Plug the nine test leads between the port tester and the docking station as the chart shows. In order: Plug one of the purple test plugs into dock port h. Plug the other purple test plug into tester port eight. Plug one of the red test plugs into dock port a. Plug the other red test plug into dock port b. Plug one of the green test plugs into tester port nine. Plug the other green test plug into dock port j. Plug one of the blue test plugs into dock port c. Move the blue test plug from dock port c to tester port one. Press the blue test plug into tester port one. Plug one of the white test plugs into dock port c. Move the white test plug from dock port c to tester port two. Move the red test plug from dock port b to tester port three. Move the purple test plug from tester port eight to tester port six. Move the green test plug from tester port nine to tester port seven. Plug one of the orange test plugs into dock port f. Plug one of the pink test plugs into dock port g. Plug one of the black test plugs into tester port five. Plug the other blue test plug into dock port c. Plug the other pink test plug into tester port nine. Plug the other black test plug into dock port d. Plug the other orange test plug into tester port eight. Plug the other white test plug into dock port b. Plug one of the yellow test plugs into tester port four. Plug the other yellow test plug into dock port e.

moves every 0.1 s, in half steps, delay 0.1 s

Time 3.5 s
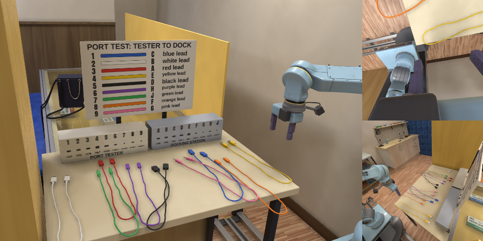C522 R589607482501600500459501591072e668561464

hold
R500496500
R500486500e500486500
R500474500e500472500
R500462500e500462500
R500454500e500460500
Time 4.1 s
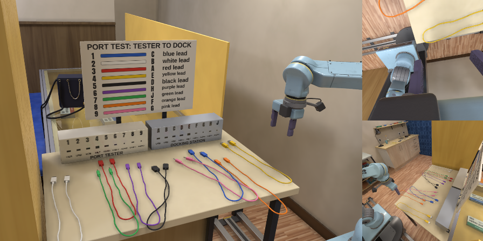C522 R589602482501600500459501591072e668556464

R500450500e500458500
R500452500e500458500
R500456500e500458500
R500460500e500460500
R500464500e500460500
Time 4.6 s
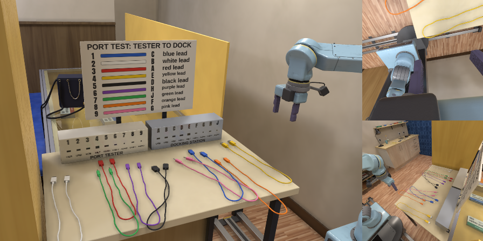C522 R589589482501600500460501591072e668544464

R500462500e500460500
R500458500e500460500
R500458500e500458500
R500462500e500458500
R500460500e500458500
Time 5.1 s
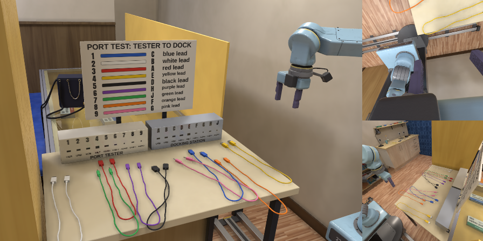C522 R589578482501600500459501591072e668533464

R500458500e500458500
R500464500e500458500
R500478500e500464500
R500490500e500480500
hold
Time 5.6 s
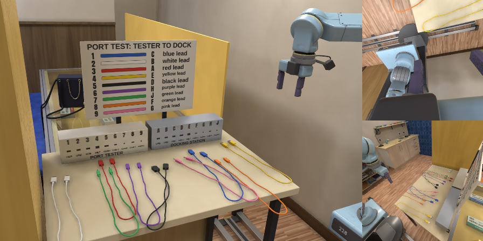C522 R589570482501600500460501591072e668523464

hold
hold
hold
R492510469500508504500
R484522436501516508500
R476528411501522513500
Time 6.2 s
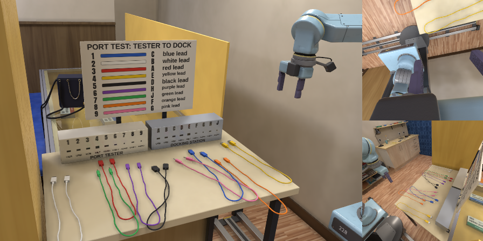C522 R587573475498600500465499594072e669524463

R474532405500528517500
R473532403501532519500
R475530409501532519500
R477530412501532519500
R478528416501532519500
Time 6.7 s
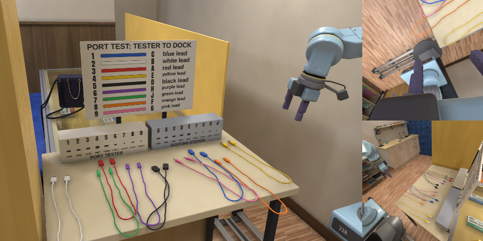C522 R581581450482598504493494600072e670523461

R477526419501534519500
R477526419501534519500
R476528417501534519500
R476528417501532519500
R477528412501532519500
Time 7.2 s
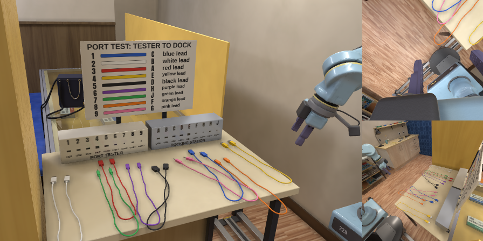C522 R575589427467594514525494597072e663524457

R477530408501532519500
R476532411501530519500
R478530416500526517500
R483524427501520513500
R487518443501514508500
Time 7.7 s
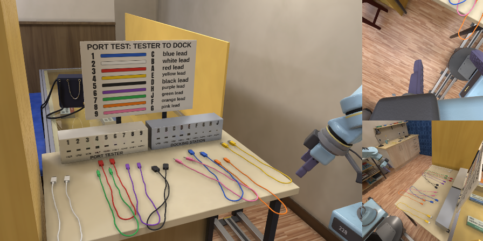C522 R569597404458587525549499587072e647528446

R492510469500508504500
hold
hold
hold
hold
B500493500
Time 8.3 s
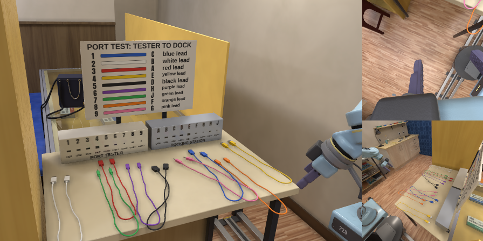C522 R568598400457587526552500585072e644530443

B500482500
B500469500
B500457500
B500449500
B500443501
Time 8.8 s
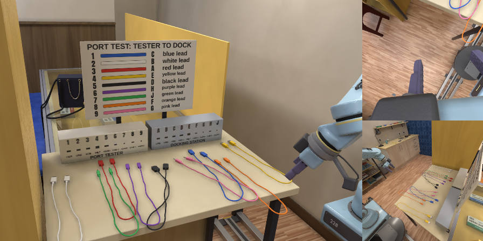C522 R562598413457587526552500585072e637530460

B500439501
B499439500
B499442500
R500500500 B500448500
B500455500
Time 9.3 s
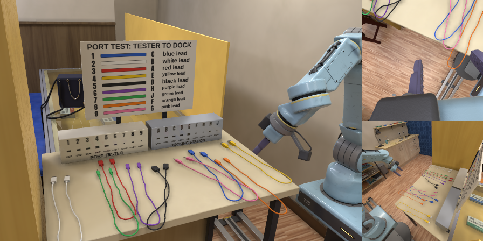C522 R549598443457587526552500585072e624530489

B500466500
B500478500
B500490500
hold
hold
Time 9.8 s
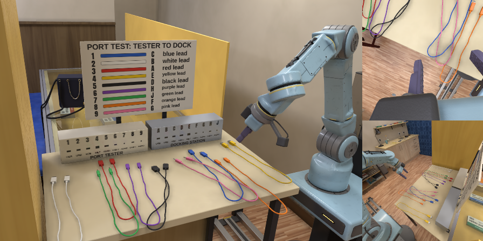C522 R544598456457587526552500585072e620530499

hold
hold
hold
B500498500
B500491500
B500479500
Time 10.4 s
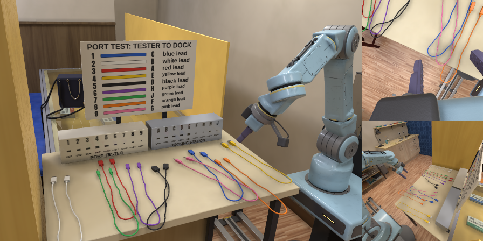C522 R544598456457587526552500585072e619530500

B500466500
B500455501
B500448501
B499443501
B499439501
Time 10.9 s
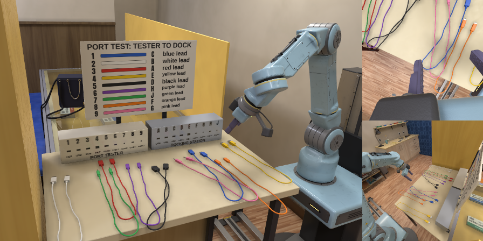C522 R535598476457587526552500585072e609530523

B500440500
B500442500
B500447501
B500456501
B499465500
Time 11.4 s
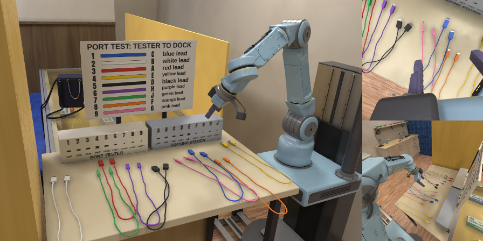C522 R522598504457587526552500586072e597530550

B499476500
B500488500
hold
hold
hold
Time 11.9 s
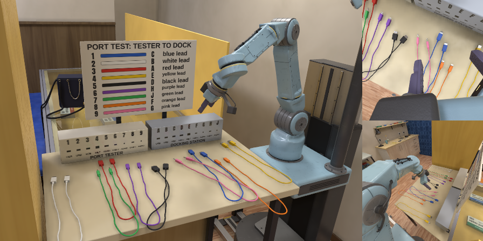C522 R519598512457587526552500586072e595530556

hold
hold
R471498492497506499460
R441496480494510500460
R419500473489516500460
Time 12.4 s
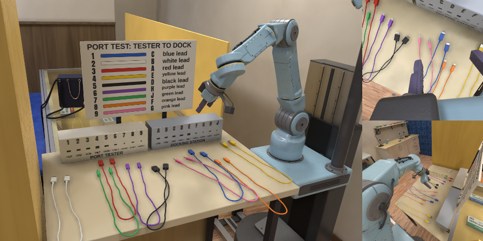C522 R513598510459587526555502583066e590532553

R410502470487520499460
R403516470485524499468
R410530472485526499500
R417544474483528500500
R422558474481528501500
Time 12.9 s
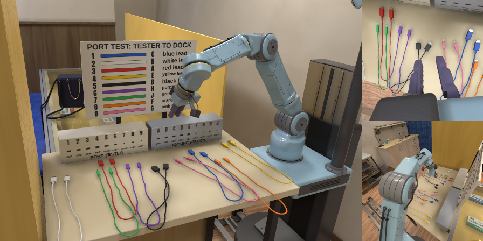C522 R489604502466591522573511567021e568547543

R427566476481528501500
R429568478483526500500
R430570479483526500500
R430570479483526500500
R435566482487522499500
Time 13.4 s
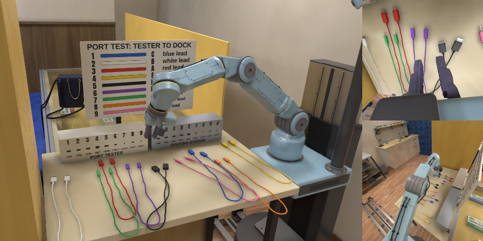C522 R469622496471595515588519544021e551568535

R444560481489516500500
R456546485492512501500
R466532489494508502500
R480518493496504501500
R495506498
